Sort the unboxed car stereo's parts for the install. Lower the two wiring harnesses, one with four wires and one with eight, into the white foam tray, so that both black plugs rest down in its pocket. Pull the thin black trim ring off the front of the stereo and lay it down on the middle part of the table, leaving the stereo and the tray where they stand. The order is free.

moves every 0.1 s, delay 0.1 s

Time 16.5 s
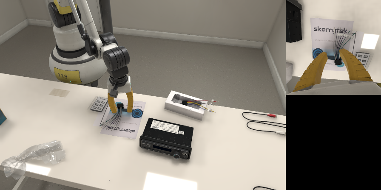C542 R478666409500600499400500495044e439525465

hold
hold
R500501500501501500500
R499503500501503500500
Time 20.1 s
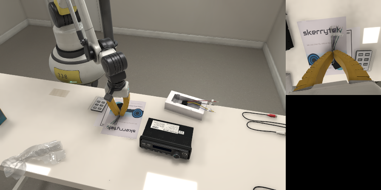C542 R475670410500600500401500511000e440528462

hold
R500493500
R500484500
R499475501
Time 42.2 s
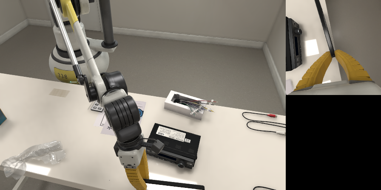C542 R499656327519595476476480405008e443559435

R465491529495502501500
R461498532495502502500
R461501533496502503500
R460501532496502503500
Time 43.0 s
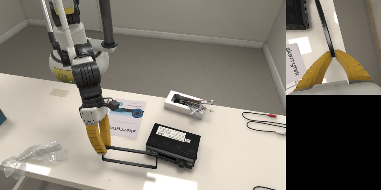C542 R466653354514590458472463412008e429529454

R461502532495502503500
R463504530496502502500
R471511523497502502500
R481516515498501502500
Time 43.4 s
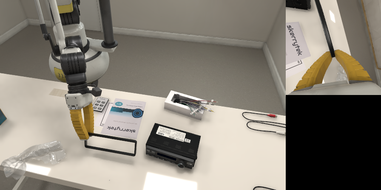C542 R449654368510586450471455416008e423522462

R489518508
R495515504
R498509502500501500500
hold
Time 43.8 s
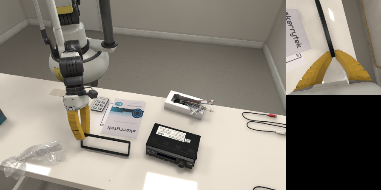C542 R445661372509586449471453417008e423524458

hold
hold
R500500500500499500523
hold
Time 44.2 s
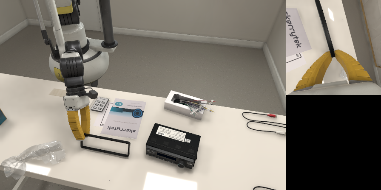C542 R445662372508585449470453417008e423525457

R500500499500500500500
hold
hold
hold
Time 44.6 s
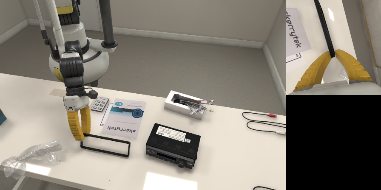C542 R445662372509585449471453417025e423525457

hold
hold
R500501501
R501504505502500500500
R502506508504499499500
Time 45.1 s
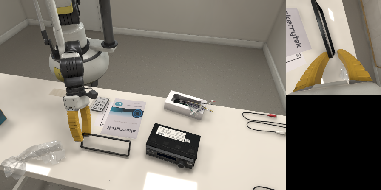C542 R445662372509586449471453417029e423525457

R503508510505499499500
R502508510505499499500
R502508511505499499500
R503506512505499499500
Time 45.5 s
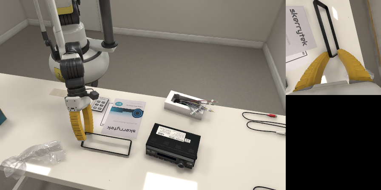C542 R446665376511589455471460413029e424526456

R503503513506498499500
R503501514507498498500
R503495514507498498500
R503487514508498498500
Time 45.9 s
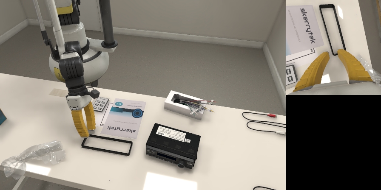C542 R447666382514592464473468409029e423525457

R502473509510498498500
R501461504510498498500
R500457502510498498500
R500458501509498498500
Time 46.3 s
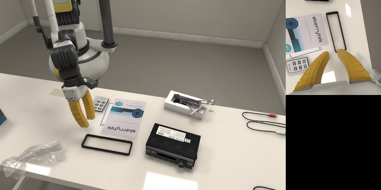C542 R448655386517596476475481405029e419518467

R500467500507498498500
R500478500504499498500
R501488499502499499500
hold
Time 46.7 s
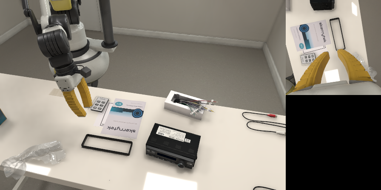C542 R448639386520597488477492403029e415514476

hold
hold
R510501496500503499470
R523502490500506498500
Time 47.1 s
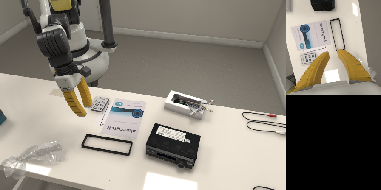C542 R449639386520597488477493403029e415514476

R537503482500509498500
R547504478500511497500
R554504475500512496500
R558504473500513496500
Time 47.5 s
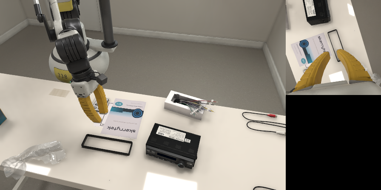C542 R466641378521597485463494407015e421517470

R559504473499514496500
R559504474498514495500
R559504474498513495500
R558505473498513496500
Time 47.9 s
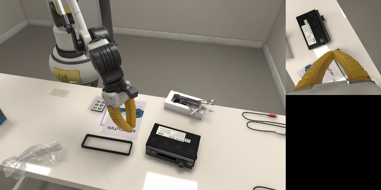C542 R492643366523595480444496417000e433525461

R558505472498514496500
R559504472498514495500
R559504473498514495500
R558504473497513496500
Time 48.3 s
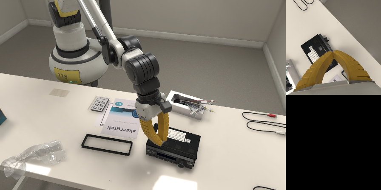C542 R518645353522594474428498431000e445537453

R555506474497513496500
R550510474497512496500
R539517476497509497500
R527524480497507498500
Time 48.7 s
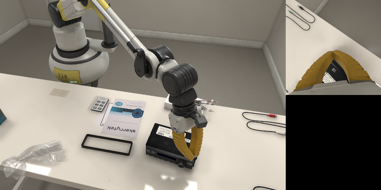C542 R541648342521592468416500445000e459556446

R515527486498504498500
R507527491498502498500
R500524497
R497518503
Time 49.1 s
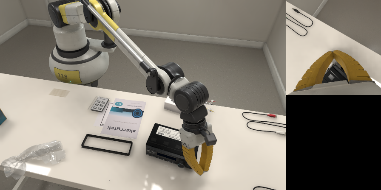C542 R547660336520591465413500450000e465573442

R494509508
R493503510
R493500511
R493499512
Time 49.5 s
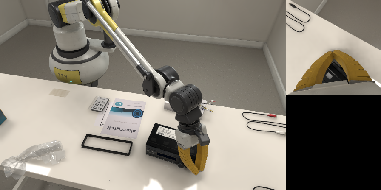C542 R544664340521591464413500450000e464570443

R493500512
R493500512
R493500511
R494500510
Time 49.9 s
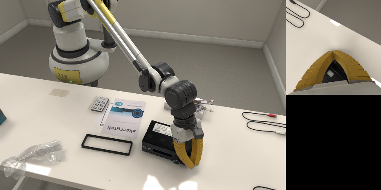C542 R541664345521591464413500450000e463563445

R497499506
hold
R500500500
hold
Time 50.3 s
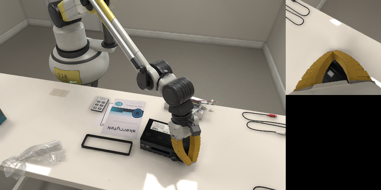C542 R540663347521591464413500450000e462560446

R500499500500500500540
R502493497500500500540
R504485494500500500540
R502475496500500500540
R499467501500500500540
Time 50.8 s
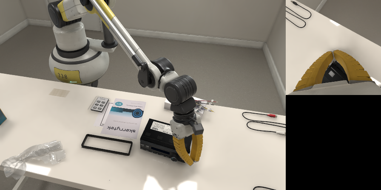C542 R541659346521591464413500450011e462560446

R496460505500500500536
R496459508
R496462508
R496466508
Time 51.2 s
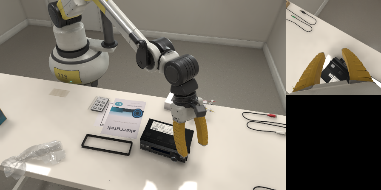C542 R540641348520591465413500450060e459551450

R496475506
R498483503
R499492501
hold
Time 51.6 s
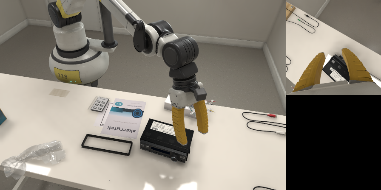C542 R538631350521591465413500450060e456543454

R500500500
hold
hold
hold
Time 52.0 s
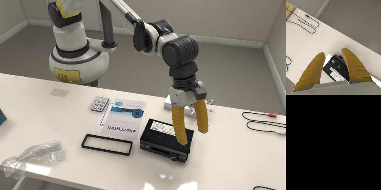C542 R538631350521591464413500450060e455543454

hold
hold
hold
hold
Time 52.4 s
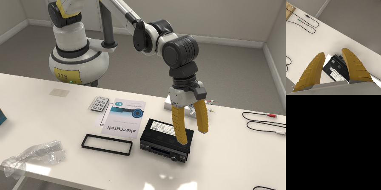C542 R538631350521591464413500450060e455543454

done
